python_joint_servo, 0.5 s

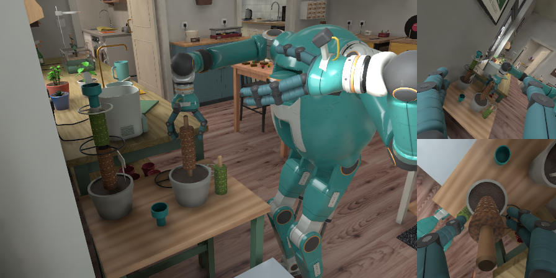R joints 91 26 -59 76 79 -97 99, 513 14 252, 2 4 -100, 84 -54 0, 70, tips 0 -44 145, 12 43 147, -12 43 146. L joints 32 61 39 86 -58 87 -105, 457 421 534, 52 -85 -7, -75 -50 44, 126, tips 0 75 145, 12 -74 147, -12 -74 147. Torso joints 471. Base. Camera 765 943 665, -30 -86 -41, -94 35 -4
right.servo_j([1.583, 0.450, -1.038, 1.322, 1.377, -1.687, 1.721])
right.gripper.move(0.070)
right.move_thumb(0.000, -0.044, 0.145)
right.move_index(0.012, 0.043, 0.147)
right.move_middle(-0.012, 0.043, 0.146)
left.servo_j([0.560, 1.060, 0.674, 1.505, -1.014, 1.519, -1.840])
left.gripper.move(0.126)
left.move_thumb(0.000, 0.075, 0.145)
left.move_index(0.012, -0.074, 0.147)
left.move_middle(-0.012, -0.074, 0.147)
torso.move(0.471)
base.move(0.000, 0.000, 0.000)

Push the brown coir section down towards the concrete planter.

right.servo_j([1.610, 0.413, -1.058, 1.257, 1.382, -1.725, 1.704])
right.gripper.move(0.071)
right.move_thumb(0.000, -0.045, 0.145)
right.move_index(0.012, 0.044, 0.147)
